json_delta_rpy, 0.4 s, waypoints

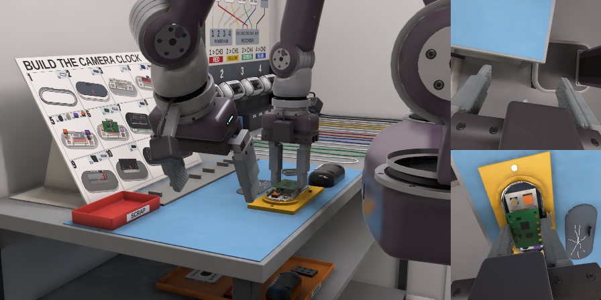R 327 -273 821, 0 0 -100, 99 -12 0, 41. L 336 77 900, -5 -50 -87, -99 11 -1, 94. Base. Camera 71 734 1089, 35 -92 -20, -93 -35 0

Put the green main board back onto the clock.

{"right": {"position": {"x": 1.9, "y": 1.0, "z": -4.9}, "rotation": {"roll": -2.5, "pitch": 0.4, "yaw": 0.3}, "grip": 0.36}, "left": {"position": {"x": 0.0, "y": -0.1, "z": 0.0}}}
